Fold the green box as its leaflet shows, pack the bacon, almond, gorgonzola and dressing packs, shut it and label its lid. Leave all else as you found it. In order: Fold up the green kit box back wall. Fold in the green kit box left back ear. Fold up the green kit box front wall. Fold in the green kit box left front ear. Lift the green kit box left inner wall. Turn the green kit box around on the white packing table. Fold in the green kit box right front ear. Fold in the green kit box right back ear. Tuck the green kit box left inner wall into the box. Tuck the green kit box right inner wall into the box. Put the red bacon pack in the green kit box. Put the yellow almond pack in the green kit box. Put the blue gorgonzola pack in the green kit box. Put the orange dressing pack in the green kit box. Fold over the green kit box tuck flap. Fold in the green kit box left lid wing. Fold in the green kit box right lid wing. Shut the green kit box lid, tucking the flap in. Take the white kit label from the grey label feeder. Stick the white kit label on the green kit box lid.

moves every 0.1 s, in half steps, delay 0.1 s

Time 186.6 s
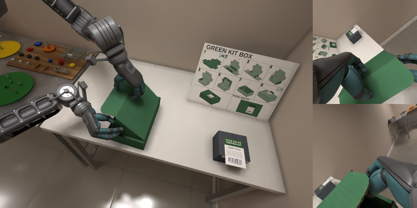C552 R473627323590543507507500400000t516537623i522550625m505551625r488548620e361604286 L477611351475596509408473529054t515487624i521419625m504419625r488419622e425589429

hold
Ri497479489m500501500r500499500
hold
Rt497522491i497480490m500495497
L497500501
hold
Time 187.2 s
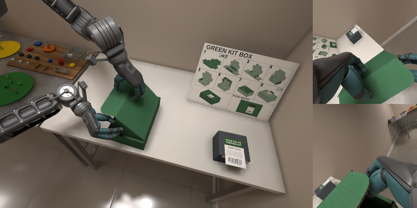C552 R473627323590543507507500400000t516537623i521550625m505551624r488548620e361604286 L477611352475596508408474529054t515487624i521419625m504419625r488419622e425589429

Rt496523490i497480489m500498498r500499500
hold
R499500502500500500500
hold
hold
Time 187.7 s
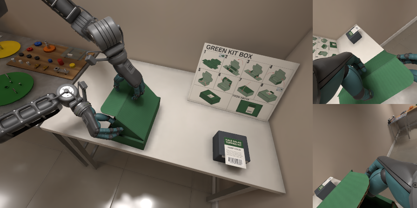C552 R473627323590543506507500400000t516536624i522550625m505549623r488547620e361604286 L477611352475596508408474529054t515487624i521419625m504419625r488419622e425589429

L500500500
hold
Rt498512496i498490495m500499500
Rt499500500i500499500m500500501
Rt500498500i501502500m500502500r500502500
Rt500496500i501504500m500504500r500504500
Rt500490500i501517501m500511500r500517501
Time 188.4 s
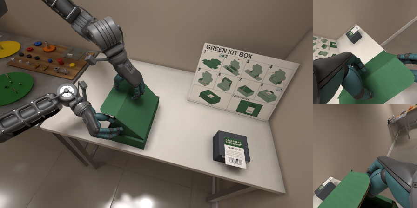C552 R473627323590543506507500400001t516534624i522551625m505550623r488547620e361604286 L477611352475596508408474529054t515487624i521419625m504419625r488419622e425589429

Rt499490500i500516500m500513502r500517501
Rt499496500i499511500m500511502r500512501
Ri499502499r500506500
Ri499499500m500503501
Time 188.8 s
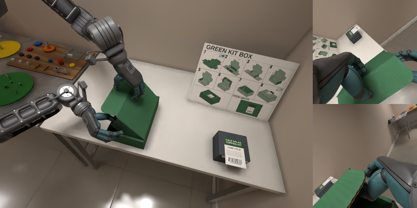C552 R473628323590543507507500400025t515525624i522567625m505563624r488564621e361604286 L477611352475596508408474529054t515487624i521419625m504419625r488419622e425589429

hold
R480504504499498502500t500498500i500502500m499503500r500503500 Lt500500501
R444512510i500502500
R419510493499498502500t500504500i500495500m500495500r500496500
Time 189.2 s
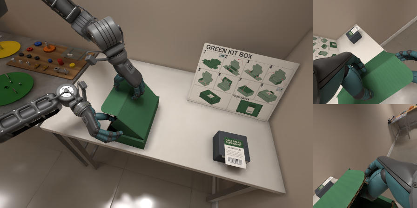C552 R472628323590543507508500400025t515527624i521566625m504566625r488567621e360604285 L477611352475596508408474529054t515488624i521419625m504419625r488419622e425589429

R417498452501498503500t500504500i500496500m500495500r500496500e434486436
R455486420496492512500i500495500m500495500r500496500e454468412
R510486413490478529500t500503500i500495500m500495500r500496500e491458411
R554490433487468540500t500503500m500495500r500496500e529456425 Lt500500499
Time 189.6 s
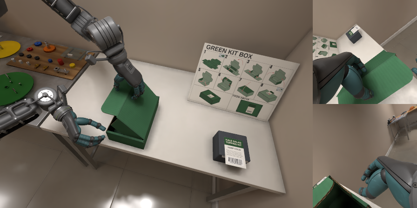C552 R457628315588547509511500401018t515529624i521563625m504562625r488564621e348601274 L477611352475596508408473529054t515487625i521419625m504419625r488419622e425589429

R573496452486464547500i500495500m500495500r500496500e555458443
R581500462486464547500t500503500r500496500e570458459
R585504469487460545500t500503500r500496500e579458472
R594510478490456542500t500504500i500499500e585458482
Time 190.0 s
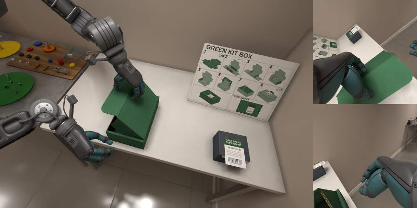C552 R470628305566572522535497407010t515532624i521558625m504557625r488559621e357593262 L477611352475596508408474529054t515488624i521419625m504419625r488419622e425589429

R604518489499452538500t500504500r500499500e591460496
R613524507508448529500t500502500i500498500m500499500e597462512
R616532522516446521500t501506498i500495498m500498499e601462530
R606534544519452516500t500501500i500498500m500499500
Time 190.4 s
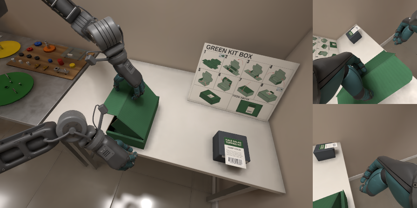C552 R490632303534586538565508424005t515537624i521556625m504556625r488557621e376584260 L477611352475596508408474529054t515488624i521419625m504419625r488419622e425589429

R586534565517460511500i500501500m500501500
R556536584512470508500i500503501
R531536594508480506500
R515534599504488504500
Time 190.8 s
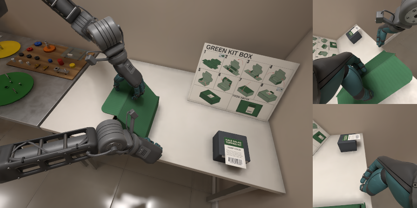C552 R507638316513583555583522448003t515538624i521555625m504556625r488557621e394579273 L477611352475596508408474529054t515488624i521419625m504419625r488419622e425589429

R513530600504490502500 Lt499499501
R508524578504492502500
R504512540
hold
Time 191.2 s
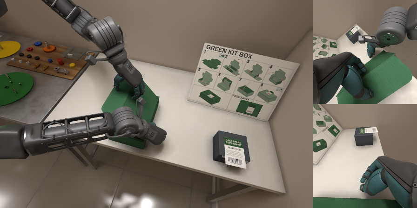C552 R510644335506581559586525456004t515538624i521556625m504556625r488557621e401580287 L477611352475596508408473529053t515487625i521419625m504419625r488419622e425589429

hold
hold
R484502510500496500500e492502485 L494504504497496492500t501500499
R470502516500494500500 L488508505495490484500t501501499
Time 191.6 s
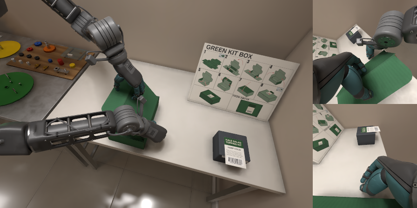C552 R510645336506581559586526456004t515538624i521556625m504556625r488557621e402579288 L477611352475596508408473529053t514487625i521419625m504419625r488419622e425589429

R471502513 L488516505495492479500
L495522502494496477500t501500500
Rt499498501 L499530502492500471500
Rt499497501 L495538502491500469500r500501500
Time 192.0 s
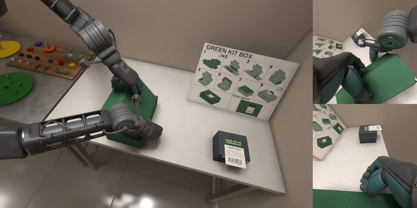C552 R506645338504581559587526458002t516540624i521556625m504556625r488557621e399581285 L476613352487599503404487525056t514490624i521419625m504419625r488419622e420592434

Rt499497501 L495536502493500474500t501493500i500503500m500502500r500506500
L501530498496500482500t501491500i500504500
Rt499496501 L508526497498500490500r500504500
Rt499496501 L507528499499500493500t501492500
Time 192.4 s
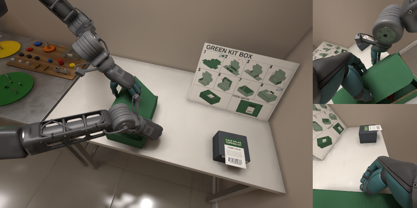C552 R506645339504581559587526458002t515539624i521556625m504556625r488557621e399581285 L476620352505600498403505526054t514489624i521421625m504420625r488423622e414596440

Rt499496501 L504530502498500490500
Rt499496501 L499530502497500487500
Rt499496501 L497522501
hold
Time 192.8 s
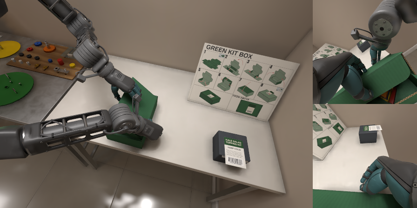C552 R506645339504581559587526458003t515538624i521556625m504556625r488557621e399581285 L477625352512599497404512526051t515487624i521422625m504420625r488424622e412597442

Rt499495501
hold
L499508502499500497500
L490516506499500493500
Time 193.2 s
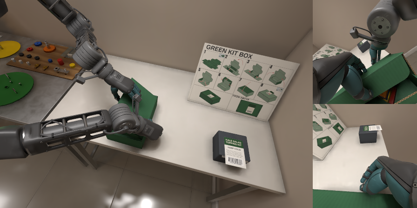C552 R506645338504581559587526458004t515538625i521556625m504556625r488557621e399581285 L477625352513599497404513526051t514487624i521422625m504420625r488424622e411597443

Rt499496500 L479526510497500487500
Rt499496500 L477532511496500482500i500502500
L479536510495500479500t501496500i500502500r500501500
L483536507496498482500t500498500i500501500m500501500r500501500
